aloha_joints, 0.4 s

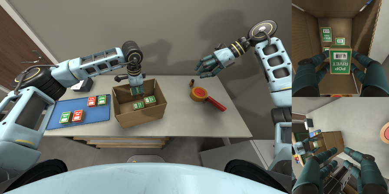R joints 57 54 -32 83 -77 101 -64, 510 -274 283, 0 62 -79, 0 -79 -62, 14, tips 19 -15 131, 19 15 131, -19 15 131, -19 -15 131. L joints 82 25 -81 96 -97 96 86, 461 49 193, 0 0 -100, 96 27 0, 45, tips 19 30 131, 19 -31 131, -19 -31 131, -19 30 131. Torso joints 786. Base. Head 0 55. Camera 126 -2 616, 57 0 -82, 0 -100 0
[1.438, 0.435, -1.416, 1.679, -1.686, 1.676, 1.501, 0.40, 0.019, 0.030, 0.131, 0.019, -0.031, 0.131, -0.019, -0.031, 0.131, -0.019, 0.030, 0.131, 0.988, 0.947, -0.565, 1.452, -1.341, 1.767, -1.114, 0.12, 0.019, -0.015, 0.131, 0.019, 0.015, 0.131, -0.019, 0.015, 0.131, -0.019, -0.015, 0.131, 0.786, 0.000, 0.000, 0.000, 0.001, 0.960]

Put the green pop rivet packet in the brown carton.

[1.266, 0.421, -1.545, 1.608, -1.859, 1.476, 1.469, 0.27, 0.019, 0.023, 0.129, 0.019, -0.018, 0.128, -0.019, -0.018, 0.128, -0.019, 0.017, 0.128, 0.987, 0.948, -0.564, 1.453, -1.340, 1.767, -1.114, 0.13, 0.019, -0.015, 0.131, 0.019, 0.015, 0.131, -0.019, 0.015, 0.131, -0.019, -0.015, 0.131, 0.787, 0.000, 0.000, 0.000, 0.001, 0.960]
